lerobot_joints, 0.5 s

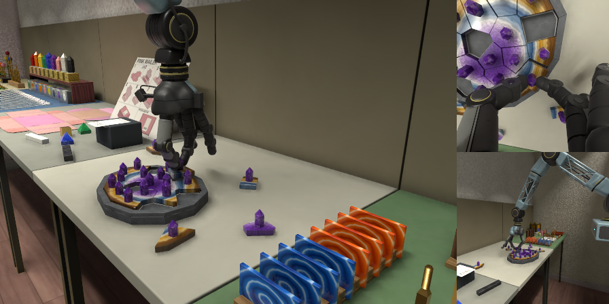R joints -1 48 -2 105 5 25 -26, 721 -4 925, 4 2 -100, 93 35 5, 10, tips 0 -19 175, 30 105 172, 0 14 178, -30 95 176. Torso joints 646. Base. Camera 279 -646 1171, 65 70 -29, 74 -68 1
{"j1.pos": -0.6, "j2.pos": 47.7, "j3.pos": -1.8, "j4.pos": 104.9, "j5.pos": 5.4, "j6.pos": 25.1, "j7.pos": -26.0, "grip.pos": 6, "thumb_x.pos": 0.0, "thumb_y.pos": -18.8, "thumb_z.pos": 175.4, "index_x.pos": 30.3, "index_y.pos": 105.2, "index_z.pos": 172.1, "middle_x.pos": 0.0, "middle_y.pos": 14.0, "middle_z.pos": 177.8, "ring_x.pos": -30.3, "ring_y.pos": 95.1, "ring_z.pos": 176.3, "t1.pos": 645.9, "forward.pos": 0.0, "left.pos": 0.0, "turn_left.pos": 0.0}

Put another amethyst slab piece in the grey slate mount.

{"j1.pos": -0.6, "j2.pos": 48.8, "j3.pos": -1.7, "j4.pos": 104.5, "j5.pos": 5.4, "j6.pos": 24.3, "j7.pos": -26.0, "grip.pos": 0, "thumb_x.pos": 0.0, "thumb_y.pos": -5.2, "thumb_z.pos": 169.8, "index_x.pos": 30.3, "index_y.pos": 108.7, "index_z.pos": 169.7, "middle_x.pos": 0.0, "middle_y.pos": -7.1, "middle_z.pos": 168.2, "ring_x.pos": -30.3, "ring_y.pos": 95.8, "ring_z.pos": 175.7, "t1.pos": 645.9, "forward.pos": 0.1, "left.pos": 0.0, "turn_left.pos": 0.0}
